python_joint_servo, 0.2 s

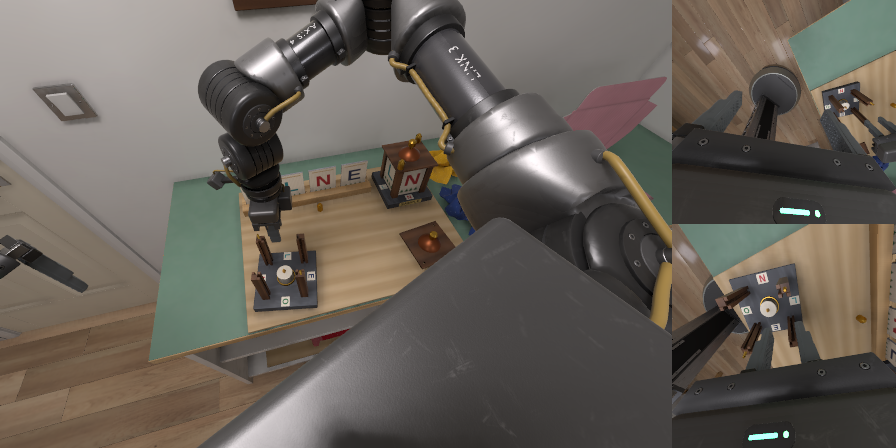R joints 108 19 -113 116 -67 8 127, 454 -134 191, 0 1 -100, 86 -51 -1, 31. L joints 135 30 -106 134 -67 33 -137, 374 185 361, -1 0 -100, 46 -89 0, 110. Torso joints 812. Base. Head -36 53. Camera 109 -42 659, 48 -35 -80, -59 -81 0
right.servo_j([1.882, 0.331, -1.966, 2.033, -1.176, 0.141, 2.212])
right.gripper.move(0.031)
left.servo_j([2.356, 0.517, -1.856, 2.334, -1.173, 0.574, -2.400])
left.gripper.move(0.110)
torso.move(0.812)
base.move(0.000, 0.000, 0.000)
head.move(-0.630, 0.933)

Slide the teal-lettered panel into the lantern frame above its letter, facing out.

right.servo_j([1.883, 0.384, -2.011, 1.858, -1.184, 0.185, 1.944])
left.servo_j([2.356, 0.519, -1.856, 2.335, -1.173, 0.574, -2.400])
